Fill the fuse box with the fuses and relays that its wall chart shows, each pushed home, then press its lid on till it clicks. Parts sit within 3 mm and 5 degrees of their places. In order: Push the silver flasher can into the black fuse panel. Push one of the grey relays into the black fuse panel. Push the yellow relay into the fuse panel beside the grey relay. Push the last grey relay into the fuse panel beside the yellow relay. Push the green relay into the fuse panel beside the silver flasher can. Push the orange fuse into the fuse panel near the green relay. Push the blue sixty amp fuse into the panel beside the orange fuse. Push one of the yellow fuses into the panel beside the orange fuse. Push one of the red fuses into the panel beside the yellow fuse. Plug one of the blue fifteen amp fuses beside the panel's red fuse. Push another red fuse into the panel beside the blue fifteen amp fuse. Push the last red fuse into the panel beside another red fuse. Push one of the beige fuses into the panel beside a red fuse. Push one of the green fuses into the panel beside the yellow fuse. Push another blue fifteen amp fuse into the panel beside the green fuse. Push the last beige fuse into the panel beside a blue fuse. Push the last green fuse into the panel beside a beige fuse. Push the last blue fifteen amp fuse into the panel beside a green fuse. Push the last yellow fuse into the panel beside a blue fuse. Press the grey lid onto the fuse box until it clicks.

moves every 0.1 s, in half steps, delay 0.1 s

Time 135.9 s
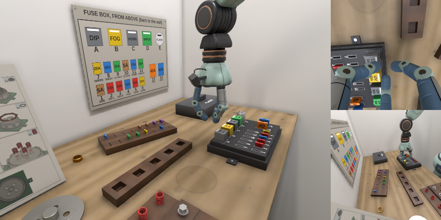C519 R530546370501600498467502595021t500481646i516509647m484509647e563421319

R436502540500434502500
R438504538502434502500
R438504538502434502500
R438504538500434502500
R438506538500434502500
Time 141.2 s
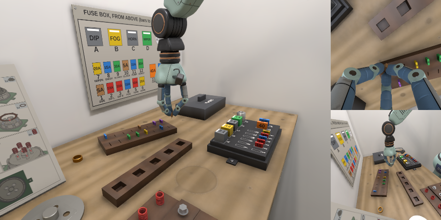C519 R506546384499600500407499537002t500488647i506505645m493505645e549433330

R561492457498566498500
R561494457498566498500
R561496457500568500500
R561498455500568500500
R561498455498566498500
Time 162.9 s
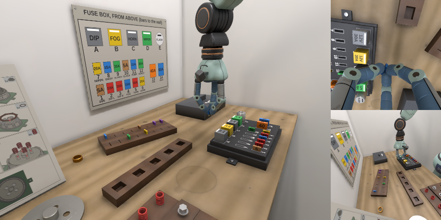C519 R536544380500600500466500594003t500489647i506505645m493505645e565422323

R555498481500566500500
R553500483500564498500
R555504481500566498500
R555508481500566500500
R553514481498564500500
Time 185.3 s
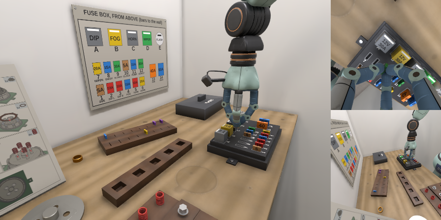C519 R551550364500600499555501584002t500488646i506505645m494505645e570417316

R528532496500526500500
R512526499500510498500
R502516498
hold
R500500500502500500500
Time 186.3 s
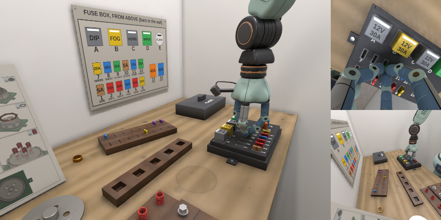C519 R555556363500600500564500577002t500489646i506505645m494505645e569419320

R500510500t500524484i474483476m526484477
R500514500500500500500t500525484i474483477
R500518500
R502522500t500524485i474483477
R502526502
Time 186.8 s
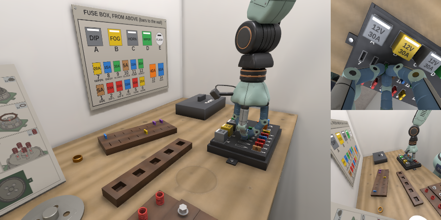C519 R555558363500600500565500576000t500490645i505505644m495505644e568420322

hold
R502520502
hold
hold
R502510502t500512493i486491490m514491490
R502502502t500499500i499500500m501500500
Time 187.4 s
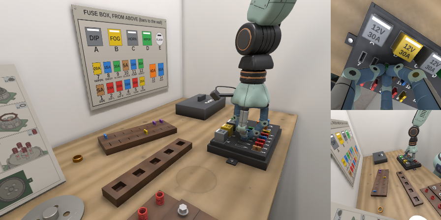C519 R555559363500600499565501576000t500490645i505505644m495505644e568421323

R500500500t500498500i502501500m498501500
R500500500t500497500i503502500m497502500
R500498500t500497500i503502500m497502500
R500494500
R500484500i502502500
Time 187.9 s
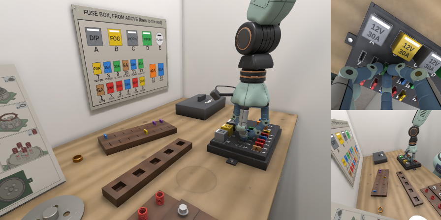C519 R555558363500600499565500576009t500485646i508507645m491507644e568420322

R496472502500498500500i504502500m498501500
R480462505500484500500t500499500i505501501m496501501
R457460508500466500500t500498501i505501502m495501502
R435466512500450500500t500498501
R421476513500442500500t500498501i503501501m497501501
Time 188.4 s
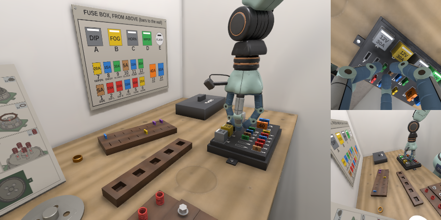C519 R549550364500600500551500586017t500483646i514509646m487508646e569418317

R415484515500436500500
R413490515500434502500
R415494517500434502500m499500500
R415496515500434500500
R413496515500434500500
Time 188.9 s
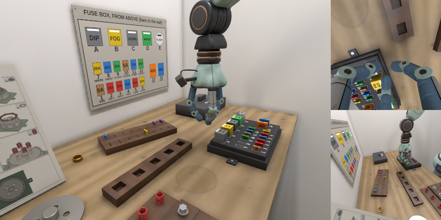C519 R523546369501600500486500599021t500482647i516510647m484509646e560422320

R415498515500434502500
R415500515498434502500
R415502515500434502500
R415504515500436502500
R413506515500434500500
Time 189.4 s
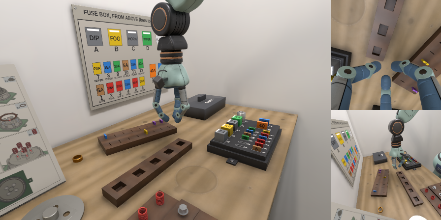C519 R502546372500600499435501576021t500482647i516510647m484509646e551428324

R413506515500434500500
R415506515500434502500
R415508515500434502500
R415510515500434502500
R415510513500434502500
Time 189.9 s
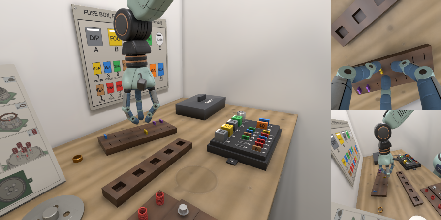C519 R477548377501600499402501518021t500482647i516510647m484509646e535444330

R415512513502434502500
R415514513502436502500
R421516515500438502500
R431518512500446500500
R445520511502458500500
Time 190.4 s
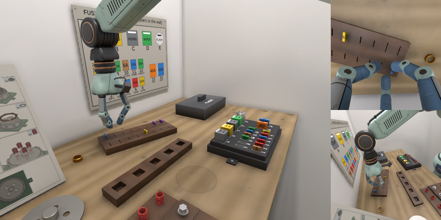C519 R457551380501600499406500465021t500482647i516510647m484509646e525459333

R464522506502472502500
R480520503500484502500
R492512502
hold
hold
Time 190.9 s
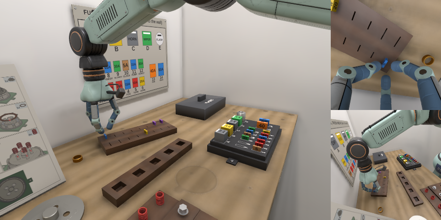C519 R450556381501600499415500448021t500482647i516510647m484509646e519472335

hold
R498508500
R498518500500498500500
R500522500
R500522500
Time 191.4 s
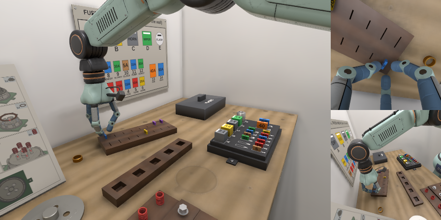C519 R449558381501600499415500447021t500482647i516510647m484509646e519473335

R500518502
R500514500
hold
R500502500
hold
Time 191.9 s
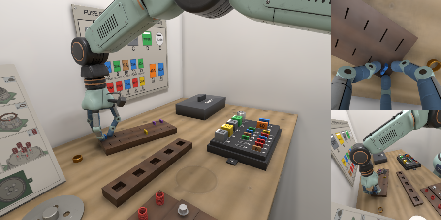C519 R449562381500600499415500447021t500482647i516510647m484509646e518474335

Rt500505500i496497500m504498500
hold
Rt500505500i496497500m504498500
Rt500505500i495497500m504497500
Rt500505500i495498500m504497500
Rt500501500i499500500m502499500
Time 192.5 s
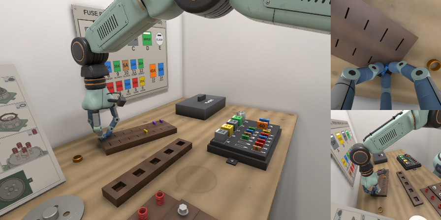C519 R450562381500600499415500447010t500488647i512507647m488507647e518474335

Rt500504497i496497497m504498497
Rt500507496i493494495m508495495
Rt500510495i490493494m510493494
Ri493493495m507494495
Rt500510495m505494497
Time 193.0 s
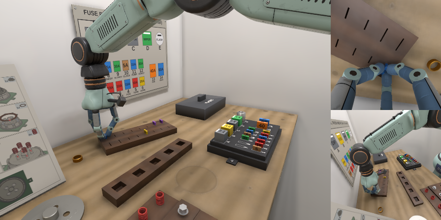C519 R450562381501600499415500447003t500489647i507505645m493506645e518474335

Ri495493496m504494497
hold
hold
R502486500500502500500i496493497m503493497
R506472498500506500500
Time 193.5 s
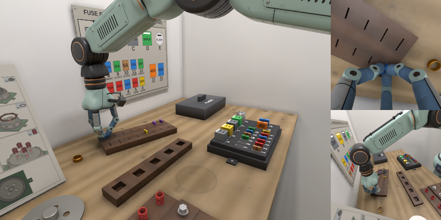C519 R450562381501600499415500448003t500489647i506505645m493505645e519474335

R526464494500520500500
R549464489500538500500
R565464486500552500500i497492497
R577468482500560500500
R583472483500566500500
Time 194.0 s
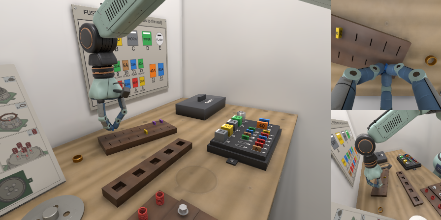C519 R461553379500600500403500477003t500489647i507505645m493505645e528454332

R585476481500568500500i497492497m502493498
R583480481498566498500
R583482483498566498500
R581484483498566498500
R583486481498566500500t500511494i498492497m501493497
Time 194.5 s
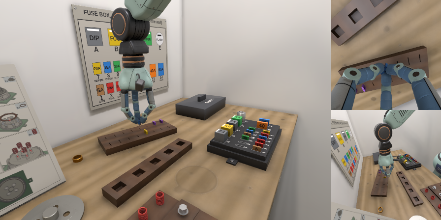C519 R484547374500600500408500539003t500489647i507505645m493505645e541436326

R583488481500566500500
R583490483500568498500
R583492483498566498500
R583492483498566498500
R585494481498568498500
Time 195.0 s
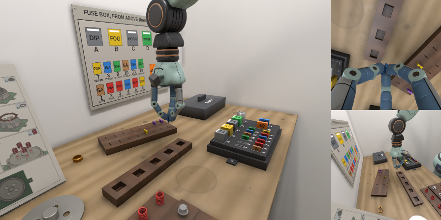C519 R504544369499600500443500582003t500488647i507504645m493505645e552427322

R583496481500568500500
R583500481500566500500
R585502481500566498500
R585506481498566498500
R583510481498566498500
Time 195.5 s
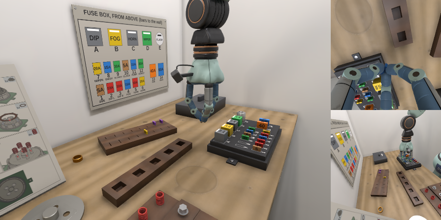C519 R527544364499600500502500600003t500488647i507504645m493505645e564419315

R581516483500566498500
R575524484500560498500
R563534486500550498500
R547540489500538500500
R526538494500522500500
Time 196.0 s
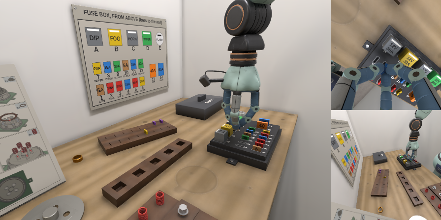C519 R548549360500600500556500583003t500488647i507504645m493505645e570417313

R512530497i499493497m500493498
R502516500
hold
hold
hold
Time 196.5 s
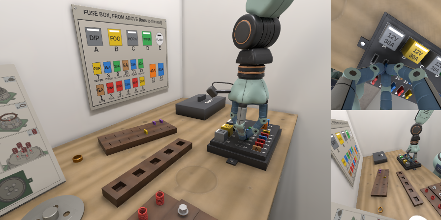C519 R551555359500600500564500577003t500488647i507504645m493505645e568418317

R500504500500502500500t500520488i491487492m508488493
R500508500t500528481i481482483m518483484
R500510500t500530479i478481480m521481481
R500510500
R500514500t500528481i480481481m519482482
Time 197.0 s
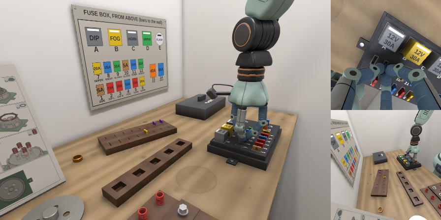C519 R551557359500600500565500576000t500489646i506504644m494504644e568419319

R500518500
R500522500
R500526500
Rt500525484i475484477m525484478
R502520502
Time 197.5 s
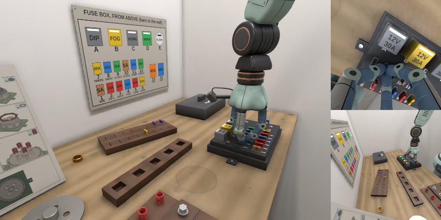C519 R551559359499600500565501576000t500490645i505505644m495505644e567420320

R502520502500500498500
hold
hold
R502510502t500518489i480487484m519487484
R502502502t500506497i493495496m507495496
R502500502t500499500i501501500m499501500
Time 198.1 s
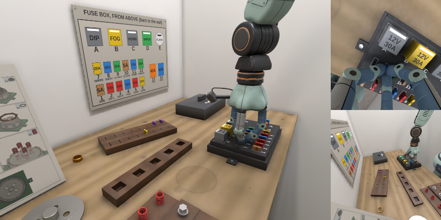C519 R551559359500600499565501576000t500490645i505505644m495505644e567420320

R502498502t500498500i502502500m498502500
R500498500t500496500i504503500m496503500
R500496500t500495500i506503501m494503501
R500484500t500494500i507502502m493502502
R498470502500498500500t500497501m494501502
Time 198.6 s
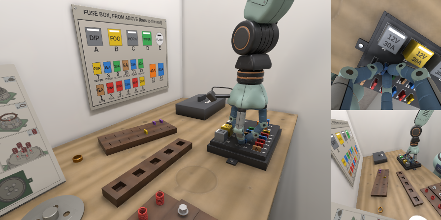C519 R551558359500600500565500576013t500484646i511508645m489508645e568419319

R486462507500484500500i504501501
R471460512500466500500
R457468516500450500500
R449476521500440500500
R445484523500436500500
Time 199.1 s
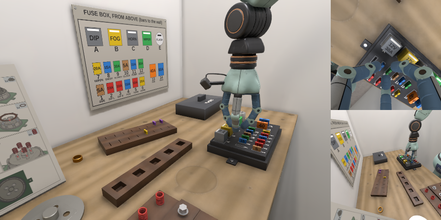C519 R546549361500600500546500589020t500482647i515509646m485509646e569417314

R443490523500436500500
R443494523500434500500m499501500
R443496523500434500500
R443498521500434500500
R443498521500434502500
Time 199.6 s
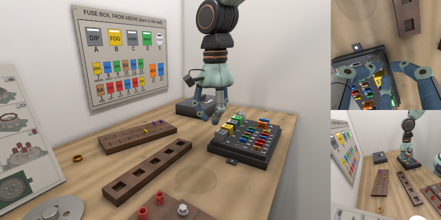C519 R529546368501600500480500598021t500482647i516509646m484509646e562421319

R445500523500434502500
R445502523500434500500
R443504523500434500500
R443504523500434500500
R445506523500434502500
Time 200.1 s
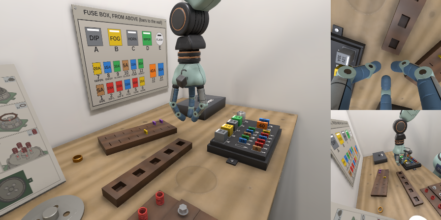C519 R515546373500600500431501572021t500482647i516509646m484510646e555426323

R443506521500434502500
R445508521500434500500
R445510523500434500500
R443510523500434502500
R443512523500434502500
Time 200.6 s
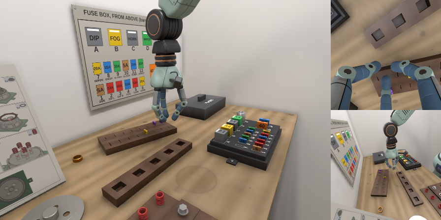C519 R500548379501600499402501518021t500482647i516509646m484510646e547434329

R445514521502436500500
R449516519502440500500
R455518517500446502500
R465518514500456502500
R475520511502470500500
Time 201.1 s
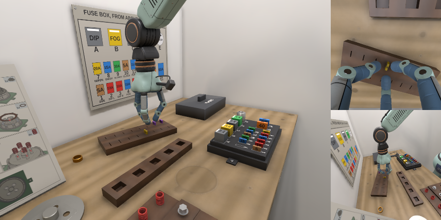C519 R484553385500600499409500458021t500482647i516509646m484510646e537446335

R486520505502484500500
hold
hold
R502500500
hold
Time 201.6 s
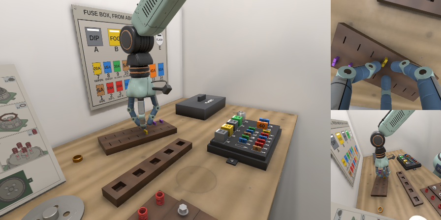C519 R482556386500600500415500448021t500482647i516509646m484510646e536448336

R500502500
R500510500
R500518500
R500522500
R500522500
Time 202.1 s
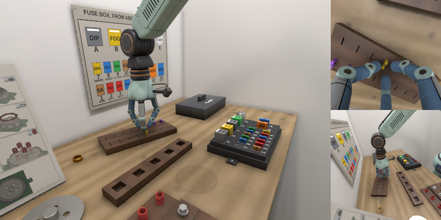C519 R482559386500600500414500448021t500482647i516509646m484510646e535449336

R500518500
R500512500
R500508500
hold
hold
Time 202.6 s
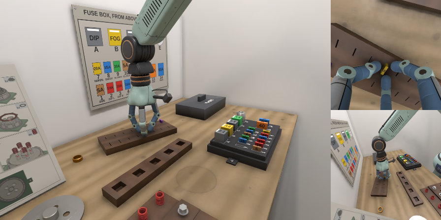C519 R482562386500600500414500448021t500482647i516509646m484510646e534451337

Rt500505500i496497500m504498500
hold
Rt500506500i496497500m504497500
Rt500506500i496497500m504497500
Rt500505500i496498500m504497500
Rt500501500i499500500m500499500
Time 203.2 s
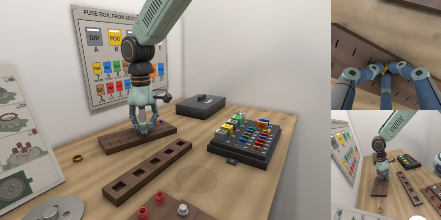C519 R482562386500600500414500448010t500488647i512507647m488507647e534451337

Rt500504497i495497497m504497497
Rt500508495i492494494m508495494
Rt500510494i490493493m511493493
Ri493494495m508494495
Ri495494497m504494498
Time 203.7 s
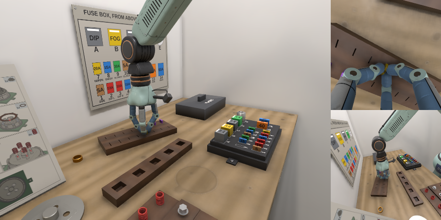C519 R482562386500600500414500448003t500489646i507506645m493506644e534451337

Rt500509496i496493497
Rm504494497
Rt500507497i497495498m503495498
Rt500503499i499499499m501499499
Rt500499500i501501500m499501500
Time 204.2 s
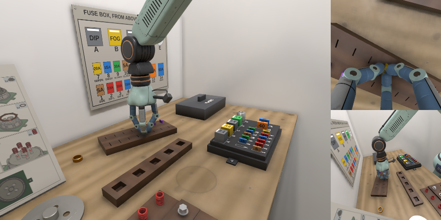C519 R482562386500600500414500448003t500489647i507505645m493506645e534451337

Rt500497499i503502500m497502500
Rt500495499i504502500m495502500
Rt500494499i507503501m493503501
Rt500496500i506502501m494502501
Rm496501501
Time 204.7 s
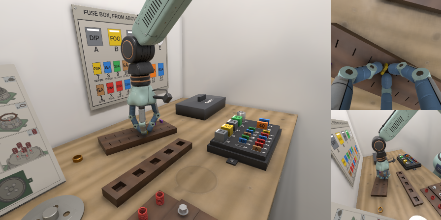C519 R482562386500600500414500448014t500483646i511508645m488508645e534451337

Ri502500501m498500501
hold
R500498500
R500488500
R500476500
R500466500
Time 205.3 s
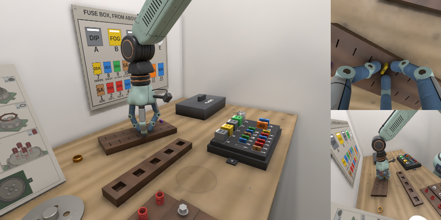C519 R482560386500600500414500448021t500481646i516509647m484509646e535449336

R500464500
hold
R500502500
hold
hold
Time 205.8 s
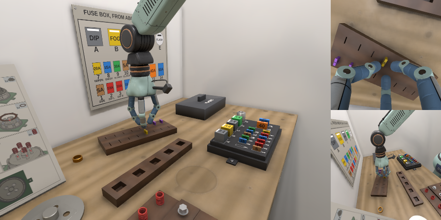C519 R482555386500600500414500448021t500481646i516509647m484509646e536448335

R500500500
hold
R500502500
R500510500
R500518500
R500522500
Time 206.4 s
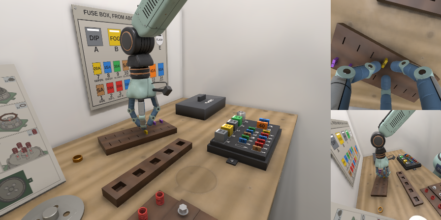C519 R482558386500600500414500448021t500481646i516509647m484509646e535449336

R500522500
R500518500
R500514500
hold
hold
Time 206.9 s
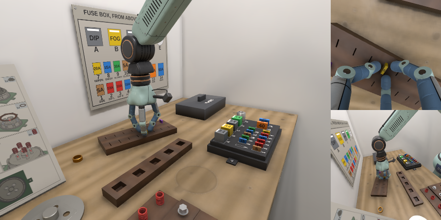C519 R482562386500600500414500448021t500481646i516509647m484509646e534451337

Rt500504500i496497500m504498500
hold
Rt500504500i495497500m504497500
Rt500504500i495497500m504497500
Rt500504500i495497500m504497500
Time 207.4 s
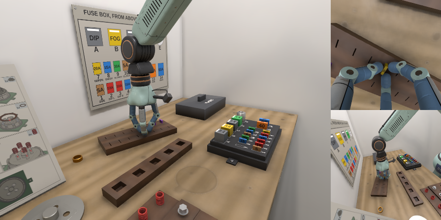C519 R482562386500600500414500448011t500486646i511506647m488507647e534451337

Rt500504500i495497500m505497500
Rt500502499i496498498m503498498
Rt500505497i493496495m506496495
Rt500508495i490493492m509494493
Rt500509495i493493494m507494495
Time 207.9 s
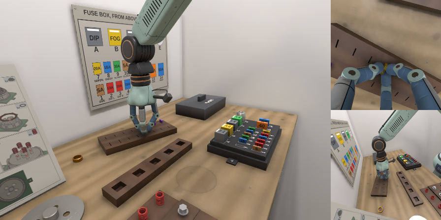C519 R482562386500600500414500448003t500487646i506505646m492505645e534451337

hold
Rt500509496i494493496
hold
hold
R502486500498502500500
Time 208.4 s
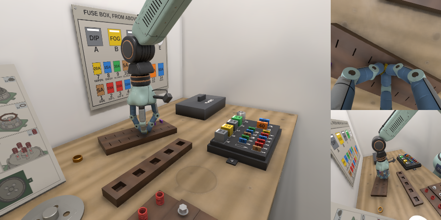C519 R482562386500600500414500448003t500488646i506504646m493505645e534451337

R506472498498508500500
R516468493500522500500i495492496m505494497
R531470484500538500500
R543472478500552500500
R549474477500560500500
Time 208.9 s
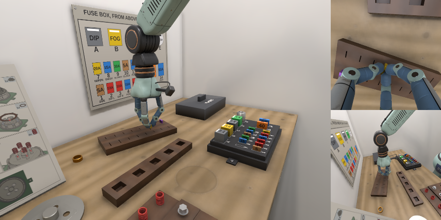C519 R487555384500600499405500467003t500488646i506504646m493504645e538445335

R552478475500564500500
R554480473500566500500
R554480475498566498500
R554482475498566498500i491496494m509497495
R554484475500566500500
